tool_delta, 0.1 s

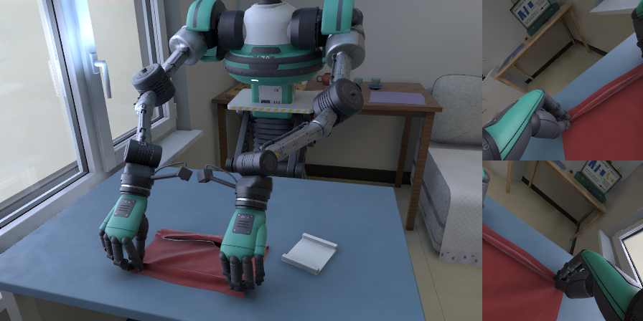R -224 463 582, 2 100 0, -30 1 -95, 0, tips 16 41 125, 24 51 126, 4 51 125, -13 47 122, -28 49 109. L -22 463 523, 1 100 0, 29 0 96, 0, tips 15 -40 125, 22 -52 126, 4 -50 125, -13 -47 122, -27 -49 109. Base. Camera 478, -1 39 92, 100 3 0

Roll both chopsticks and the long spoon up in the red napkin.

R499500505500500500500t502523490i496487494m500494497r500501499l500500500 L499500506500500500500t503475490i498515494m500506497r500500500l500500500 B500500500
